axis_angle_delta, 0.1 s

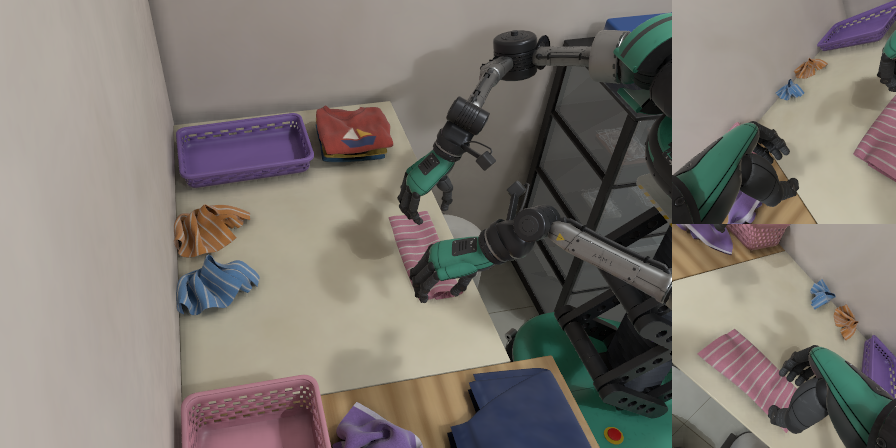R 535 -139 862, -21 -3 -98, 97 15 -22, 45, tips 15 17 124, 21 77 125, 4 77 125, -13 77 122, -28 79 110. L 604 109 926, 9 -3 -100, -93 35 -9, 36, tips 15 -22 124, 21 -72 125, 4 -72 125, -13 -73 122, -28 -75 109. Base. Camera 926 780 1772, -15 -70 -69, -98 20 0

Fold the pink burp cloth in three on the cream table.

right position: -0.1 0.1 -0.3; gripper: 4.5; thumb: 0.0 0.0 0.0; index: 0.0 0.0 0.0; middle: 0.0 0.0 0.0; ring: 0.0 0.0 0.0; little: 0.0 0.0 0.0
left gripper: 3.5; thumb: 0.0 0.0 0.0; index: 0.0 0.1 0.0; middle: 0.0 0.0 0.0; ring: 0.0 -0.1 0.0; little: 0.0 0.0 0.0
